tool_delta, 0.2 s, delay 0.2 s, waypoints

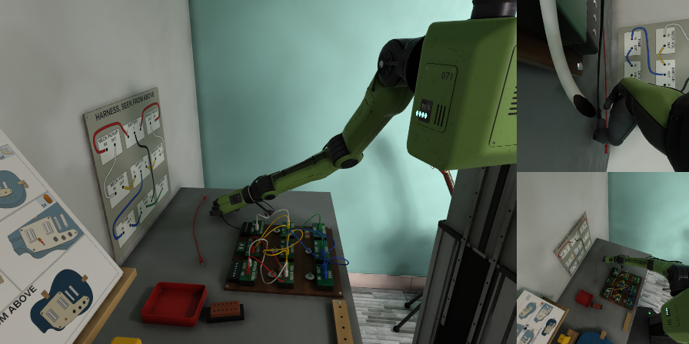R -151 603 1070, -48 64 60, -83 -10 -55, 12, tips 18 28 106, 17 66 108, 7 43 74, -10 40 66. Base. Camera 1412, -1 38 92, 100 2 0

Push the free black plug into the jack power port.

R506500504499501500501t500499500i500500500m500500498r500500500 B500500500
